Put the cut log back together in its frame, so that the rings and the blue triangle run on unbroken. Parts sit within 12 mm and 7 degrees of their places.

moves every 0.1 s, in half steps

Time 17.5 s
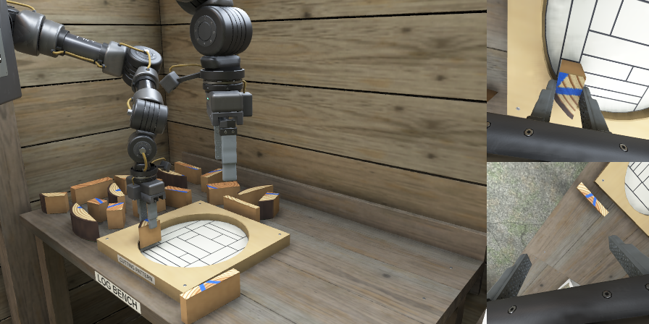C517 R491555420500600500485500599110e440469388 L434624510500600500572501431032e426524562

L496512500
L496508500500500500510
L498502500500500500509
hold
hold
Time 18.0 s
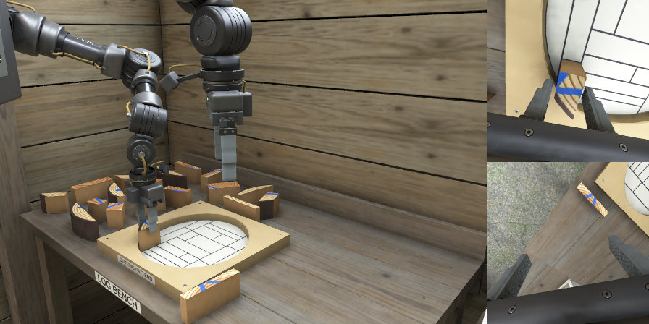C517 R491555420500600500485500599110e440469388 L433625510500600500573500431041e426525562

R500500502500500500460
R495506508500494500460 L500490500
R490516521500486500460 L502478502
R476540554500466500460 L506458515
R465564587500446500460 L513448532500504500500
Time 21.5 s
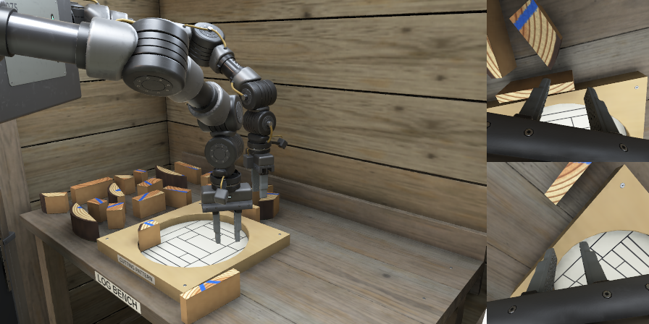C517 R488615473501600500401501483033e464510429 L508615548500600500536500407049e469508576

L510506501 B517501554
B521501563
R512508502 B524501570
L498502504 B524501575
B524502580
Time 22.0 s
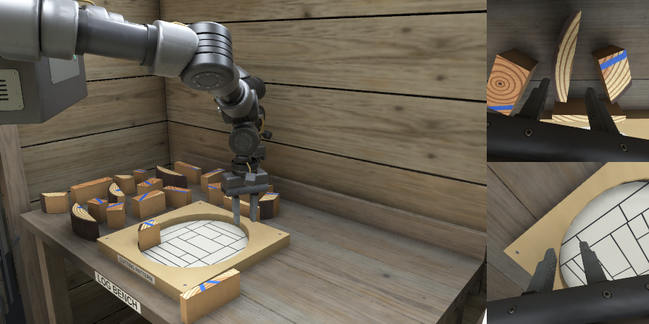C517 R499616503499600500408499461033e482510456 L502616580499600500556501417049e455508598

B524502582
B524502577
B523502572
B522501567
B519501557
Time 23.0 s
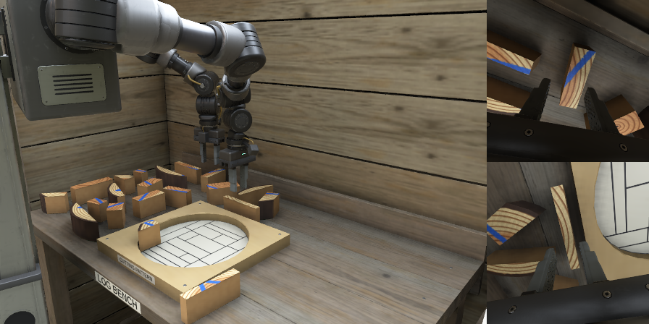C517 R494615557500600499430500428033e498510506 L467616629500600500583500445049e419508627

hold
hold
hold
hold
hold
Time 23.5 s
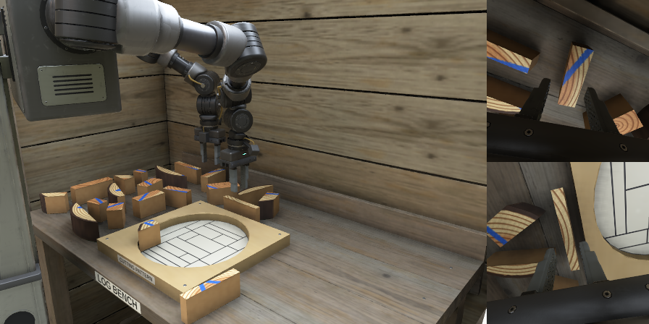C517 R494615556500600500430500429033e498510506 L468616628500600500583500445049e419508627

hold
hold
hold
hold
L500500500
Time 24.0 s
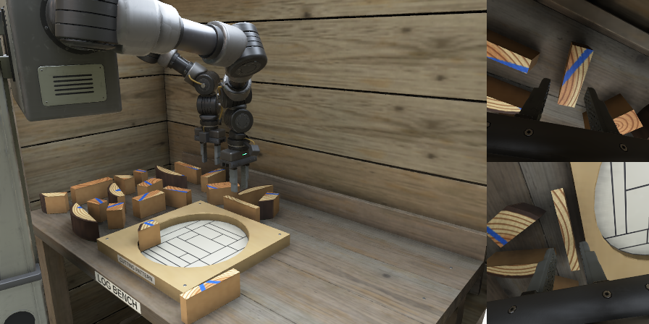C517 R495615556500600500430500429033e498510506 L468616628500600500583500445049e419508627

L504502498
L510506492500502500500
L513516489
L510532492500502500500
L505546496500502500500
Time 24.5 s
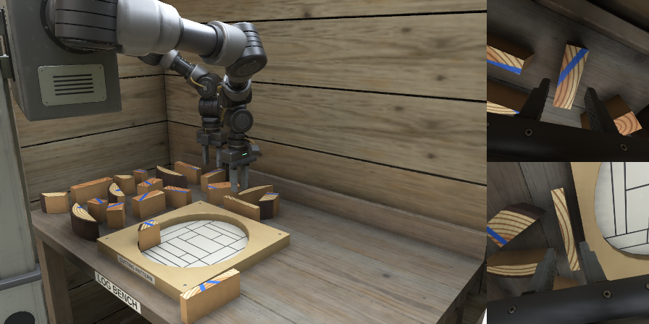C517 R495615556500600500430500429033e498510506 L470619627500600500583500444049e421511625

L501552498
L501544498
L500528500
L500514500500500500478
hold
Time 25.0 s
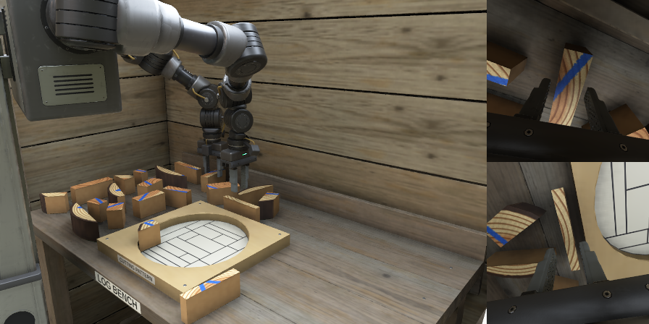C517 R495615556500600500430500428033e498510506 L470627627500600500583500444049e423517622

hold
L500500500
hold
hold
L500496500
R502500497 L500488500501500498490
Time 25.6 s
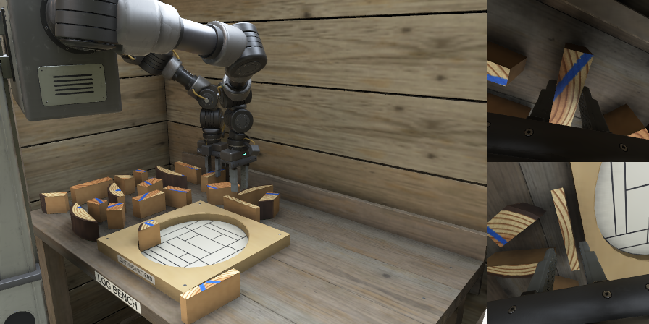C517 R495615556500600500430500429033e498510506 L470628627500600500583500444032e423518622

R503500490 L499466495501506498500
R504498481 L497438482500516500500
R506498474 L492414458500540500500
R510498467 L485406428499566502500
R513500463 L479420402499590502500e504420509
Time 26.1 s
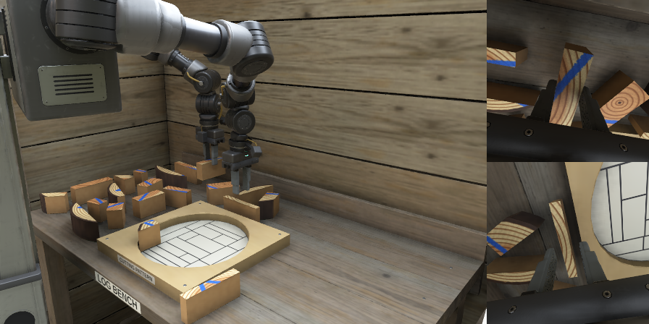C517 R496615551500600500430500429033e502510502 L468611618500600500562500422032e420506627

R511500462502500501500 L474448387499604502500e513452498
R510500464 L473476384499610502500e518482490
R512500465 L474492382500612500500e528496480
R511498465 L474496382500612500500
R511500465 L473498381500610500500
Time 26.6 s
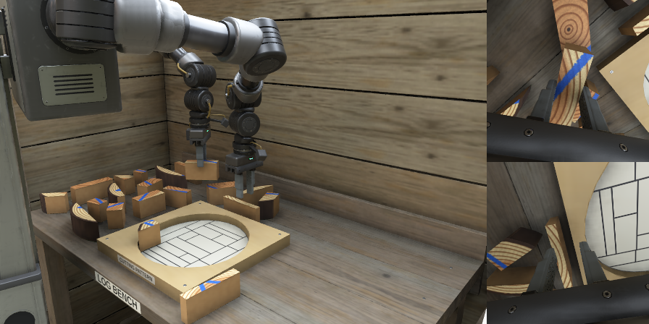C517 R499615543500600500430500429033e509508495 L462607591500600501477501403032e426499624

R511500462 L473500381499610502500
R511500462 L475500381499610502500
R511500462 L475500381499612502500e565496434
R510500464 L474498382499610502500e566496428
R512500465 L472498383500610500500e568496417
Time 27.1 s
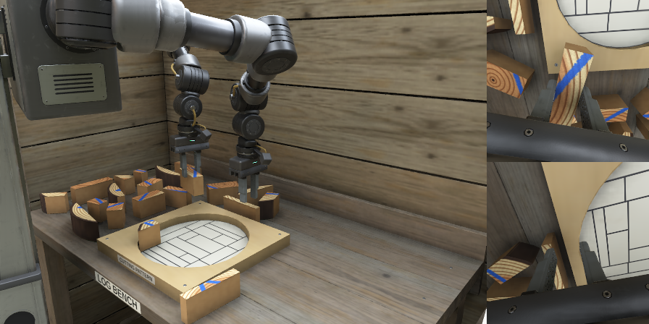C517 R502615534500600500430500428033e514507488 L456607563500600500409500458032e440498610

R510500464 L473500384500610500500e566502409
R512498465 L474498382500612500500e563504398
R513498463 L474498382499612502500e557506392
R510500467e517502468 L473498389499604502500e545516401
R509500468e516510465 L476500400499594502500e532532419
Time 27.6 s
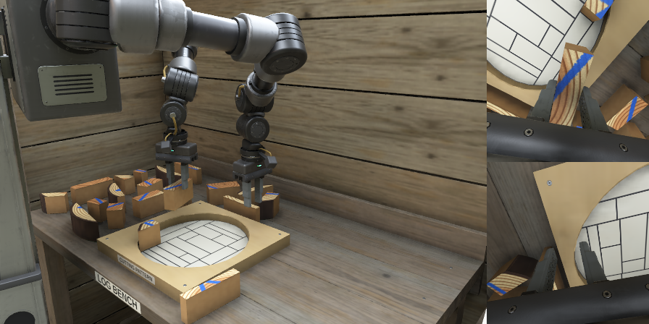C517 R505615526500600500430500429033e518507481 L450607536500600500410500544032e455500586

R504500477e512512472 L481500422498574499500e517540445
R504500486 L489500452498548499500e507532469
R500500496 L494500478500522500500e502520485
R501500498 L499500495500508500500
hold
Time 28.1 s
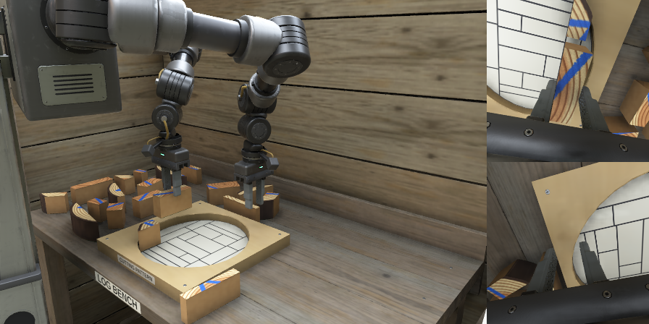C517 R505615523500600500430500428033e520508477 L449607527500600500428500569032e457506578

hold
hold
L500504500
L499512502
L499528502
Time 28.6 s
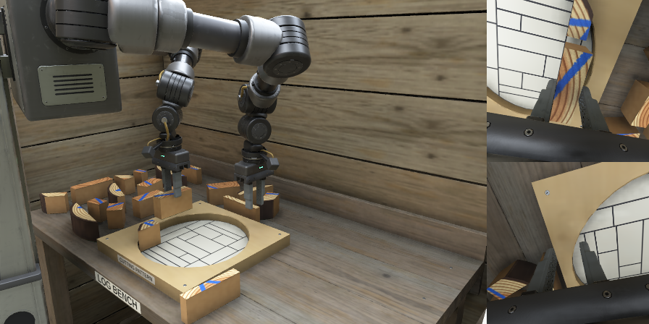C517 R505615523500600500430500429033e520508477 L449608527500600500428500569032e457507579

L497542501
L497558498e488558497
L498564496e479576504
L494560494e478572501
L492548493
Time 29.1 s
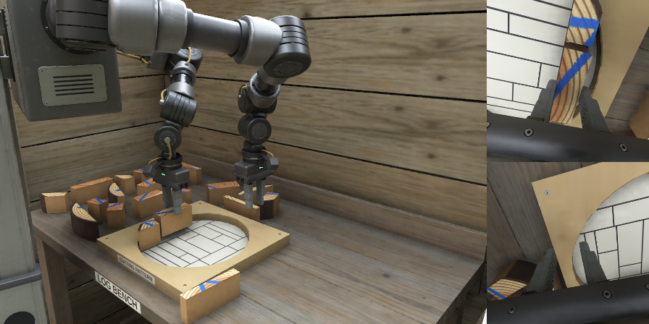C517 R505615523500600500430500429033e520508477 L448622526500600500427500569032e454521579

L492532493
L496518495500500500510
L499506497500500500509
hold
hold
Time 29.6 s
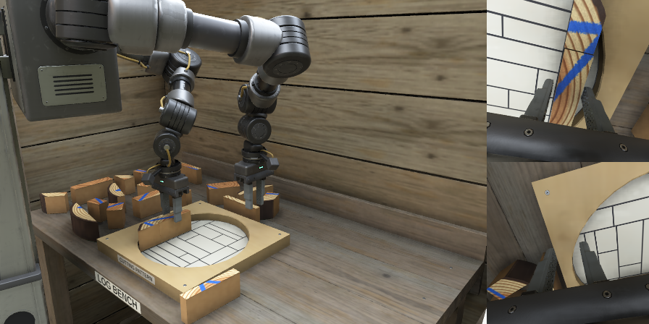C517 R505615523500600500430500429033e520508477 L447625525500600500427500569041e452525578

hold
R498500503 L497490501
R496500507 L499478502
R494500515 L498460508500496500500
R492500525 L498448520500490500500
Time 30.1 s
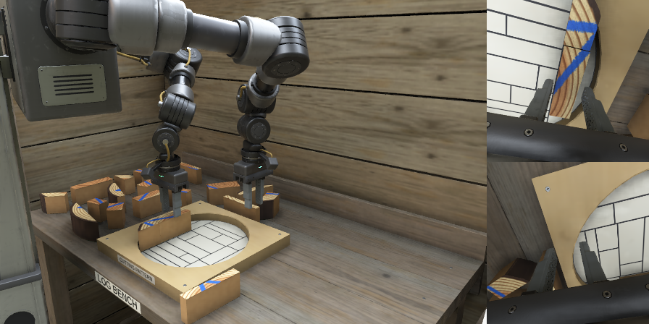C517 R505615525500600500430500429033e520508478 L447620526500600500426500568041e453522579

R488500535 L493458551500476500500
R487498541 L488476586500460500485
R486498543 L482492617500446500500
R488498544 L479498634500438500500
R486500543498502499500 L476500642500434500500
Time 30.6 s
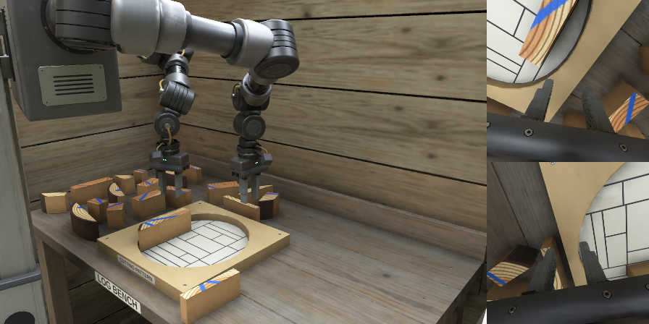C517 R502615534500600500430500429033e515509485 L443616550500600500406500535041e445516600

R487500541 L478500643500432500500
R487500541 L478500643500432500500
R487500541 L476500642500432500500
R487500541 L477500640500432500500e388470591
R486500543 L477500640500434500500e390470576
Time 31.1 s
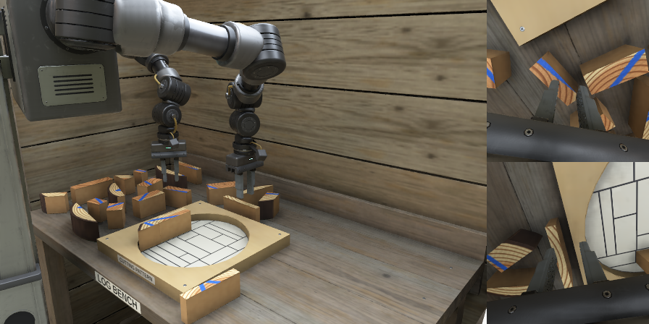C517 R499615544500600499429500429033e509511494 L438616583500600499402500480026e418512627

R487500541 L479500641502434501500
R488500539 L478500638502434501500
R489500538 L480498628500438500500
R490500533502502501500 L482500613500448500500
R492500521 L489500577500464500500
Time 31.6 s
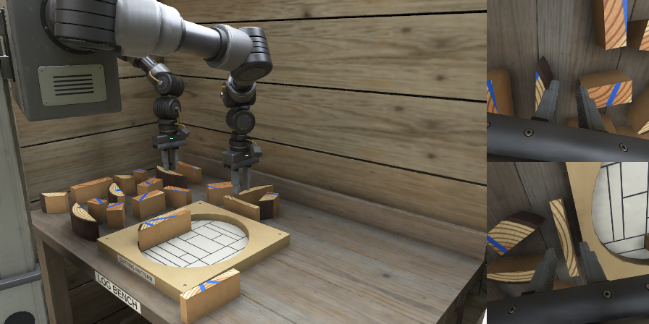C517 R496615553500600500429500430033e502512502 L433616613500600499423499436026e395507639

R496500511 L495500544503480499500
L499498513503492499500
L501498503
L500498500500500500500
R500498500
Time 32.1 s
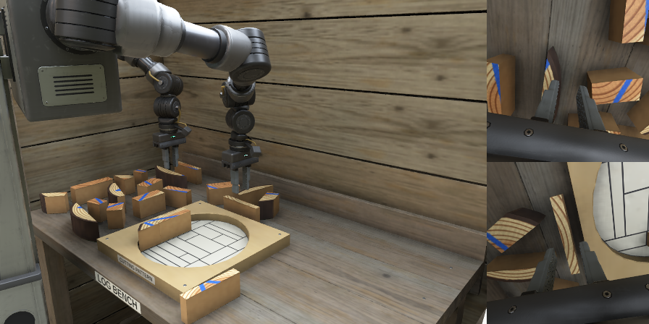C517 R496616554499600500429500430033e501513503 L433616617500600500427500432026e392506640

hold
hold
R501504498
R503512499
R502528501
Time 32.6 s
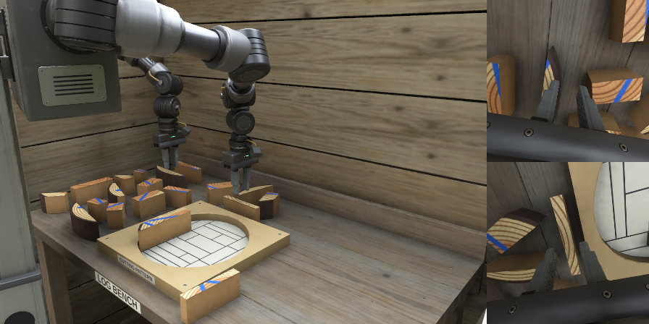C517 R496617554499600500429500430033e501513503 L433616617500600500427500432026e391506640

R499540502
R500550500e477530515
R501548498499500497500e477530512
R500536500
R500522500501500498477
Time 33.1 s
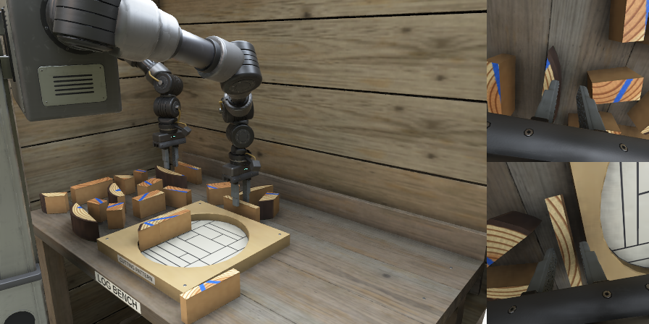C517 R496627554500600500429500430033e496520505 L432616617500600500427500432026e391506640

hold
hold
hold
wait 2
L500500500500498500515
R500492500500500500490 L499500502500492500500
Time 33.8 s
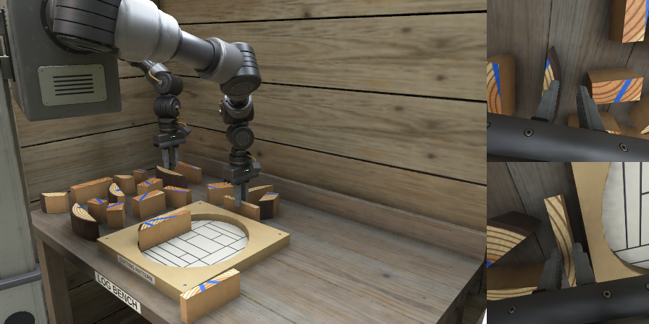C517 R496627554500600500429500430016e496521505 L433616617500600500427500431026e391506640

R499480497 L500500504500484500500
R493452491 L500500516500460500500
R485426482500498500500 L502500529500434500500
R470408464 L502500540500408500500
R457410447499496502500e554432460 L501498545500396500500e482504503
